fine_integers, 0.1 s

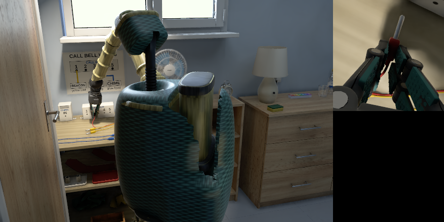R 659 -625 74, 20 -9 -98, -80 -59 -11, 13. Base. Camera -283 1027 707, 24 -92 -32, -97 -25 -1
65930,-62462,7378,-27673,14268,-3460,1281,0,0,0

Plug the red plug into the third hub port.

64811,-64783,6181,-27292,15723,-1129,50,-7,0,-3
